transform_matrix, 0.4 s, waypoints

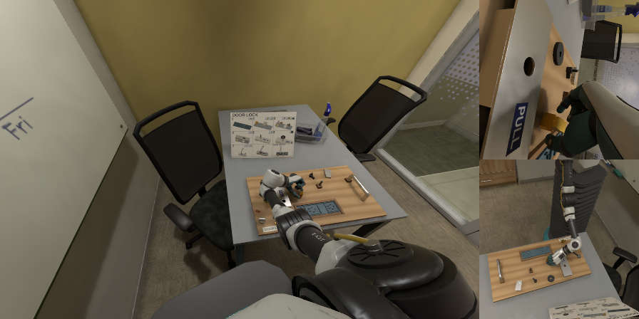R 394 -517 48, -61 -42 -67, 57 -82 -1, 24, tips 15 20 125, 15 74 125, 7 43 74, -10 41 66, -21 39 60. Base. Head -23 46. Camera 66 -36 803, 65 -27 -72, -38 -92 0
matrix: 0.548 0.569 -0.614 0.394 0.387 -0.823 -0.416 -0.517 -0.742 -0.010 -0.671 0.048; gripper: 0.024; thumb: 0.015 0.020 0.125; index: 0.015 0.074 0.125; middle: 0.007 0.043 0.074; ring: -0.010 0.041 0.066; little: -0.021 0.039 0.060
base: 0.000 0.000 0.000
head: -0.395 0.795

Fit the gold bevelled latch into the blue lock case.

matrix: 0.549 0.569 -0.612 0.391 0.387 -0.822 -0.417 -0.519 -0.741 -0.008 -0.672 0.037; middle: 0.006 0.043 0.074; ring: -0.010 0.040 0.065
